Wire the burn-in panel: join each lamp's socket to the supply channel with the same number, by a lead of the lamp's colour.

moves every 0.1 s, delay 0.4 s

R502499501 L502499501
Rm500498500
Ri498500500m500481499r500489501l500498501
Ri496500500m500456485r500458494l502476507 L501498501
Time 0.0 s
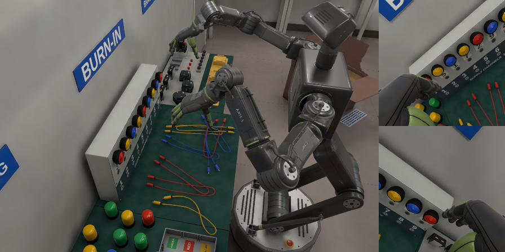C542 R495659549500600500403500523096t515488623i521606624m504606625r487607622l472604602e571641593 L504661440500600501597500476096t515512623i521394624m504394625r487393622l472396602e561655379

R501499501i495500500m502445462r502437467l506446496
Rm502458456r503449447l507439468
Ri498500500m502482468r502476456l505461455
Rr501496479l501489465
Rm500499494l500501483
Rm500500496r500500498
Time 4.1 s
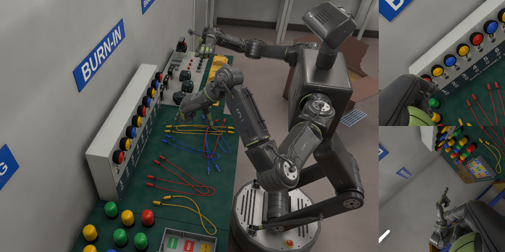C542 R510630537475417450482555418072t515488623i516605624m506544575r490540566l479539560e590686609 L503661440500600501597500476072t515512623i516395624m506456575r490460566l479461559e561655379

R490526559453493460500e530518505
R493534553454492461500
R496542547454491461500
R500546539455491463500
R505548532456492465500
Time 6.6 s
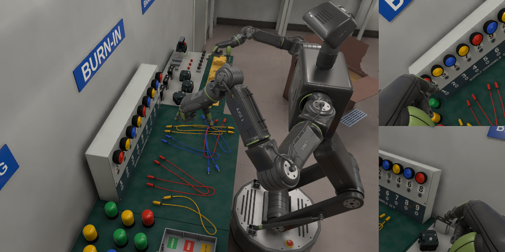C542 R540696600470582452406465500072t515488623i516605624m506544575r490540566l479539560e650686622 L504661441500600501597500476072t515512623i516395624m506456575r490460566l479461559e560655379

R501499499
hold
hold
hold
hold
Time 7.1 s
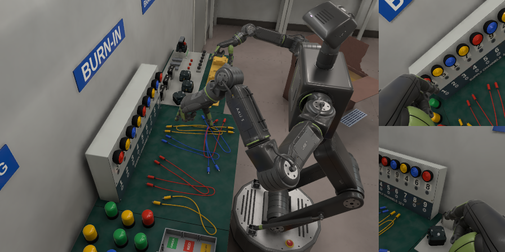C542 R543696599474583450405469498072t515488623i516605624m506544575r490540566l479539560e650685623 L504661440500600501597500476072t515512623i516395624m506456575r490460566l479461559e560655379

R501498500
hold
hold
R501499499
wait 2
L498505500t500490501i500510501
L495511501t500488501i500511501
L491519502t500487501i500513500
L488525502500499500500t500490497i499513490
L486527502501495500500t500489491i500514484
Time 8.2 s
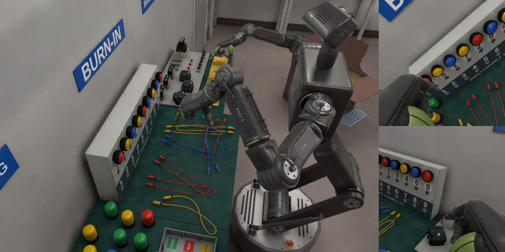C542 R543696599474583450405469498072t515488623i516605624m506544575r490540566l479539560e650685623 L503661441500600501597500476072t515512623i516395624m506456575r490460566l479461559e560655379

L487526503503491500500t501487483i501511484
L488525503504487500500i502510491
L489524503504485500500t501489490i502511497
L488525503505483500500t500489497i501512500
L488525503505482501500t501490499i500505500
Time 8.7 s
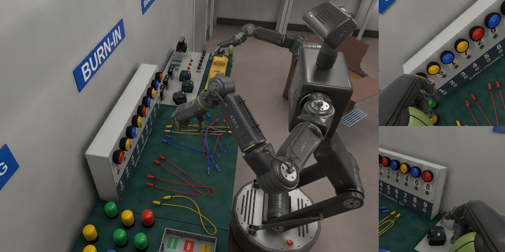C542 R543696599474583450405469498072t515488623i516605624m506544575r490540566l479539560e650685623 L497673442500600502598500481038t515491619i515420613m506456575r490460566l479461559e560660379

L487526502505482501500t501491499i500504500
L488526502505482501500t500498498i501505497m500500498r500500499l500499499
L488526503505482501500t499503500i500502500m500500499l500499500
L488526503504482502500t500500501
L487526502504481502500t501498501m500500501l500500501
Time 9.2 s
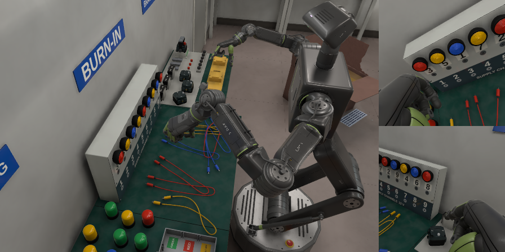C542 R543696599474583450405469498072t515488623i516605624m506544575r490540566l479539560e650685623 L490687444499599511599500510015t517475607i517433608m506456575r490460566l479461559e558664382

L488526503505481503500t501496500e491509510
L488526503505482503500t501492496i502509496m500500499r500500499l500500499
L488525503504482503500t500499500i500501500m500500501r500500501l500501500
L488526503504482503500i500499501m500500501r500500501
L487526503504482504500m500500501l500500501
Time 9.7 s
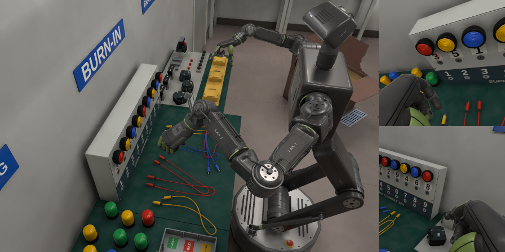C542 R543696599474583450405469498072t515488623i516605624m506544575r490540566l479539560e650685623 L482703447490598519589500546011t518472607i517435608m506456574r490460566l479461559e553670387

L487526503503482504500
L488526503503482504500
L488526503503482505500
L489526503503482505500
L490527503502482505500
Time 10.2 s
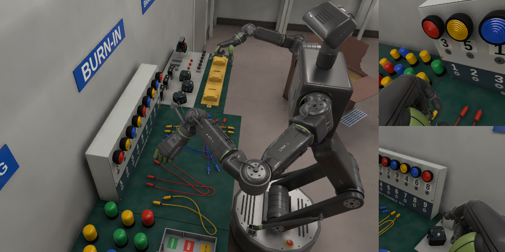C542 R543696599474583450405469498072t515488623i516605624m506544575r490540566l479539560e650685623 L475716448479595521571500570009t518470607i518436608m506456575r490460566l478461560e548678395

L491527503502482504500e492514523
L492525502502484504500
L493523501501487504500
L496525501501490503500
L497526500501493502500
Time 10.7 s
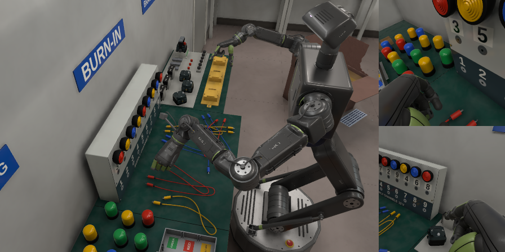C542 R543696599474583450405469498072t515488623i516605624m506544575r490540566l479539560e650685623 L468731450465592517544500590010t518471607i518436608m506456575r490460567l478461560e543687406

L499522499500496502500
L500516499
L500507500
L501502500
hold
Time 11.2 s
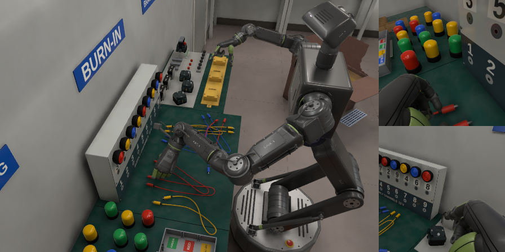C542 R543696599474583450405469498072t515488623i516605624m506544575r490540566l479539560e650685623 L464746451458590511524500597010t518471607i518436608m506456575r490460567l478461560e543694414

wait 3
L501498498
hold
L501498498
hold
hold
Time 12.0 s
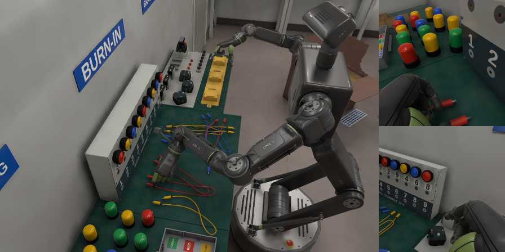C542 R543696599474582450405469498072t515488623i516605624m506544575r490540566l479539560e650685623 L464748451457590511524500597010t518471607i518436608m506456575r490460567l478461560e543695415

hold
L499500501499500500500
L497501503497500500500
L495502505495501501500
L494503506493501502500
L493503506493501502500
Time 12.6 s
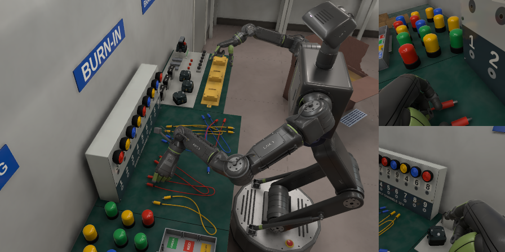C542 R543696599474583450405469498072t515488623i516605624m506544575r490540566l479539560e650685623 L464748451457590510524501597010t518471607i518436608m506456575r490460567l478461560e543695415

L494504505493501502500
L497506502495501502500
L499508500497501501500e499501506
L500509499e499500504
L501507500
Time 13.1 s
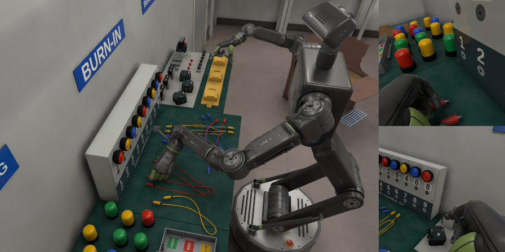C542 R543696599474582450405469498072t515488623i516605624m506544575r490540566l479539560e650685623 L460751454455589500526514596010t518471607i518436608m506456575r490460567l478461560e541696423

hold
hold
hold
L500500499
L500501499
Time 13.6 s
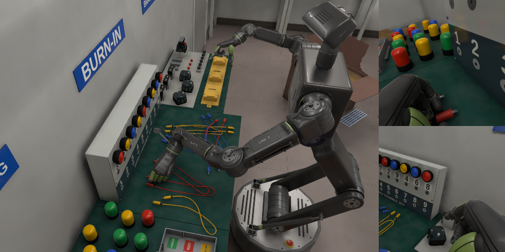C542 R543696599474582450405469498072t515488623i516605624m506544575r490540566l479539560e650685623 L460754455454589498527516595010t518471607i518436608m506456575r490460567l478461560e540697425

L501502499
L501503499
L501499499
hold
hold
hold
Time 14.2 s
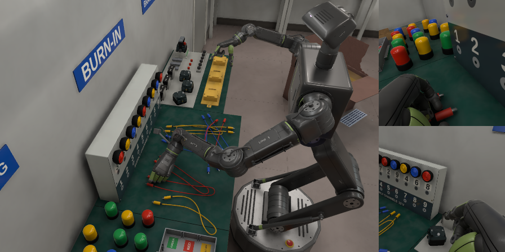C542 R543696599474582450405469498072t515488623i516605624m506544575r490540566l479539560e650685623 L460755455454589498527515595009t518470606i518436608m506456575r490460567l478461560e541697426

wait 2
L501500498
L501501498500501500500
L502501500
L502501501501500500500
L502502503507499498500
L502503504513499497500
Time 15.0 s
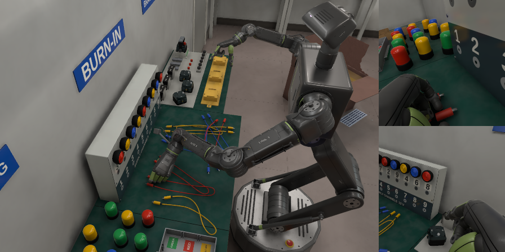C542 R543696599474582450405469498072t515488623i516605624m506544575r490540566l479539560e650685623 L460755454454589499527515595010t518471606i518436608m506456575r490460567l478461560e541697425

L501502502511500498500t498502501
L501501501
hold
hold
Lt499503501
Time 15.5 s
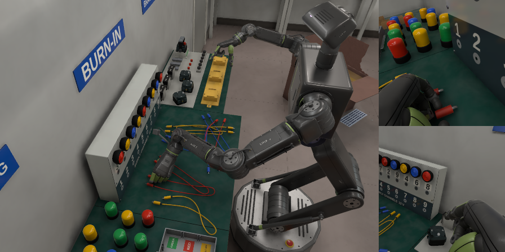C542 R543696599474582450405469498072t515488623i516605624m506544575r490540566l479539560e650685623 L461756456457590510527502596008t518469606i518436608m506456575r490460567l478461560e542697423

hold
hold
hold
L500500497
L500500495t499502502
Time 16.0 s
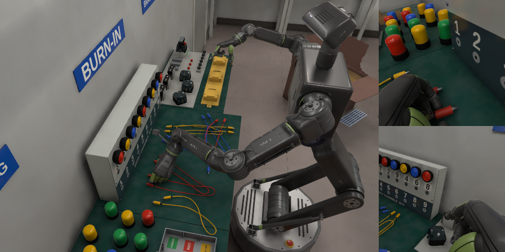C542 R543696599474582450405469498072t515488623i516605624m506544575r490540566l479539560e650685623 L461756456457590511527501596009t517470606i518436608m506456575r490460567l478461560e542697422

L500500495t499502502
hold
hold
Lt500499500
Lt500495500i500505500
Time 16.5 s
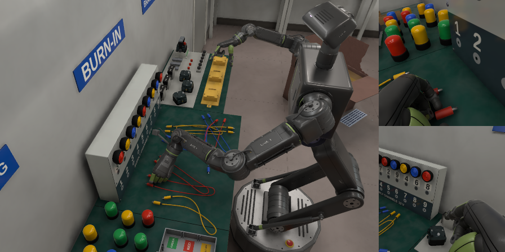C542 R543696599474582450405469498072t515488623i516605624m506544575r490540566l479539560e650685623 L461755456457590511527501596012t517472607i518436608m506456575r490460567l478461560e542697422

Lt500494499
L501502498t500495499i500505500
Li501505500
Lt500498500i501505500
Li501506499
Lt500501500i500502499
Lt500497498i501503497m500500498r500500498l501500498
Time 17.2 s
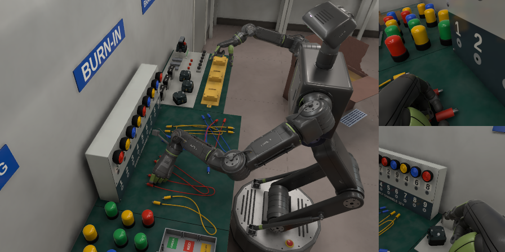C542 R543696599474582450405469498072t515488623i516605624m506544575r490540566l479539560e650685623 L461755455457590511527501596004t518468606i518440608m506457574r490460567l478461560e542697422

Lt500494497i501506496m500500497r500500497
Lt500493497m500500497l501500497
Lt500493497i501508497m500500497r500500497
Lt500491496i502509495m500500497r500500497l501500497
L500496499t501486493i503514492m500500497r500500497
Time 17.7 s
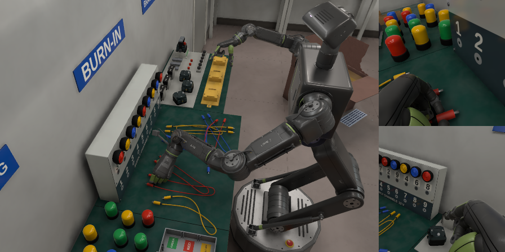C542 R543696599474582450405469498072t515488623i516605624m506544575r490540566l479539560e650685623 L461756455457590511527501596001t518466606i519444607m506456573r490460565l479461558e542698422

L500490499t501484491i503515490m500500497r500500497l500500498
L500482499t501485492i502515491m500500497r500500497l500500498
L501477499500500501500t501490495i502510495m500500497l500500498
L501476499501499504500t500493497i501508497m500500497r500499497l500499498
L500478500502498506500i501508496m500500497l500499498e499493493
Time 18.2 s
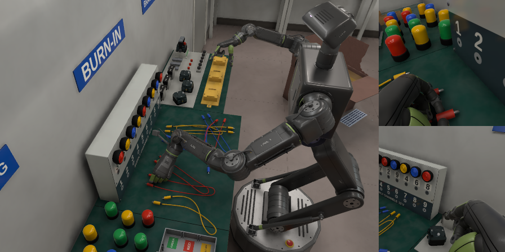C542 R543696599474582450405469498072t515488623i516605624m506544575r490540566l479539560e650685623 L461755455457590510527502596000t518466606i519445608m506456569r490460561l479461555e542697421

L501478501503498508500m500499498e500493491
L502477501503498509500t501492496r500499499l500499499
L503481502502498509500
L503488504502498507500
L500498505502499506500r499498499l500499500
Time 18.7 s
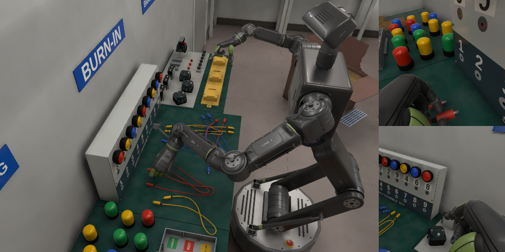C542 R543696599474582450405469498072t515488623i516605624m506544575r490540566l479539560e650685623 L461743456450586512525501597001t518466606i519444608m506456564r490459557l479460552e541693417

L496505506501499506500
L492511505501498507500
L488512505502498508500
L486513503502499506500
L485513502501500503500
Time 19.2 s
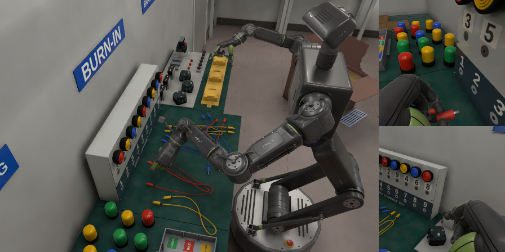C542 R543696599474582450405469498072t515488623i516605624m506544575r490540566l479539560e650685623 L460738458439578513522501598001t518466606i519444608m506455563r490457556l478458551e542694417

L487511501
L491508501i502509495
L496503500i502508496
hold
Li501508495
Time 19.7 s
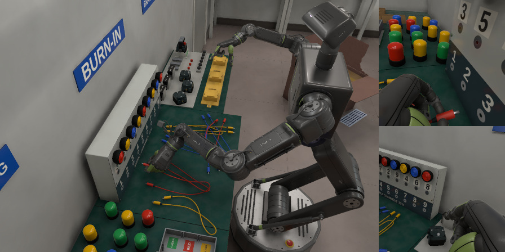C542 R543696599474583450405469498072t515488623i516605624m506544575r490540566l479539560e650685623 L452745461432572513520500598001t518466606i519444608m506455563r490457556l478458551e541698424

hold
L500499499
hold
L497500501
L494501502
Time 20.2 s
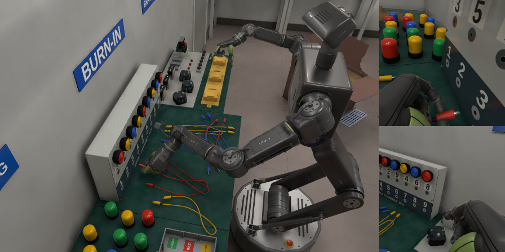C542 R543696599474582450405469498072t515488623i516605624m506544575r490540566l479539560e650685623 L451746461432572514520500598001t518466606i519444608m506455563r490457556l478458551e541698426

L493501503
L493500503
L492500502
L492499502
L494499501
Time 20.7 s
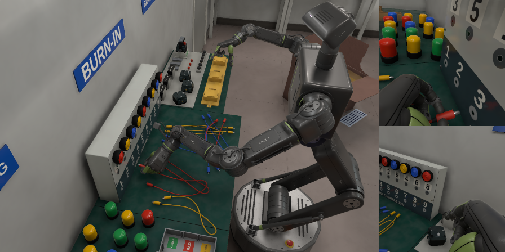C542 R543696599474582450405469498072t515488623i516605624m506544575r490540566l479539560e650685623 L449747462432572513520501598001t518466606i519444608m506455563r490457556l478458551e540698428

L496499500
L496499500
L496498500
L497497500t502490495i501509495
L498495501t503488494i502511494
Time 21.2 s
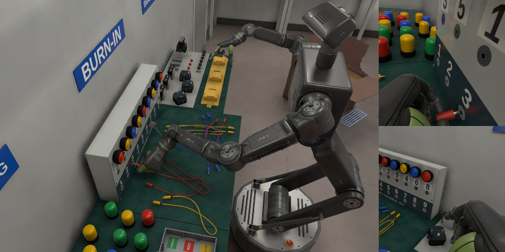C542 R543696599474582450405469498072t515488623i516605624m506544575r490540566l479539560e650685623 L445747463432572513520501598001t518466606i519444608m506455563r490457556l478458551e539697433

L499493501t504487492i503512493e497494501
L499492502t504485491i503514492
Lt504484490i503515491
Lt503483490i504517489
L499496500501500501500
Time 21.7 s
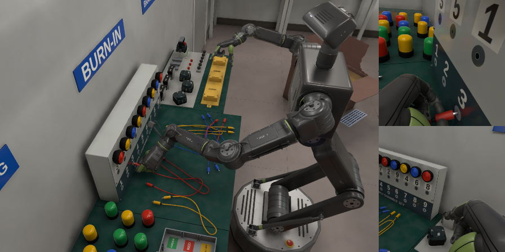C542 R543696599474582450405469498072t515488623i516605624m506544575r490540566l479539560e650685623 L444746464432573513520501598001t517466606i519445608m506455563r490457556l478458551e539696434

hold
hold
L498495502t503480488i505520486
L498494503t504475483i506524481
L496495504t504474482i506525480
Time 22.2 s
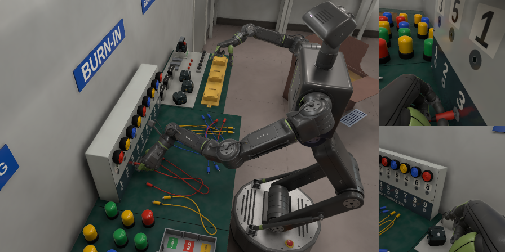C542 R543696599474582450405469498072t515488623i516605624m506544575r490540566l479539560e650685623 L444745464432572513520500598001t517465606i519444608m506455563r490457556l478458551e538696434

L495495505
L493495507
L493495507t505474481i507526478
L492495509
L491495510
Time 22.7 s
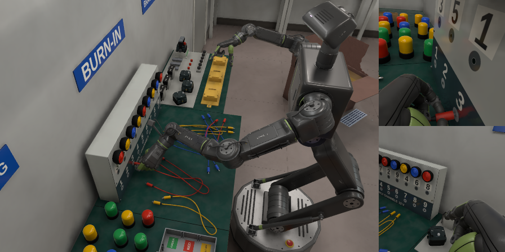C542 R543696599474583450405469498072t515488623i516605624m506544575r490540566l479539560e650685623 L444745464432572513519500598000t516464606i518444609m506455563r490457556l478458551e538695435

hold
hold
L497498503500501501500t506477484i506527480
L500499499500500500500t505483490i505522485m500500502r500501502l501501501
L500499499t504496497i502507494m500501507r500501504l501501503
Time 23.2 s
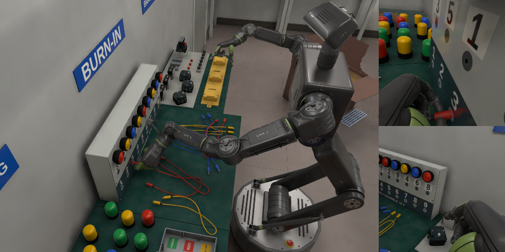C542 R543695599474582450405469498072t515488623i516605624m506544575r490540566l479539560e650685623 L442745465432572512518501598000t515462605i518442609m506455563r490457556l478458551e538695439

L500498500t503506502i500495498m500501509r500503507l501503506
L504496500t502508502i499493499m500500506r500502508l501502507
L511492498t502509502i499493500m500500505r500501507l500501505
L520489495t500505500r500499505l500500502
L526484493t500501500i500499500r500500502l500500501
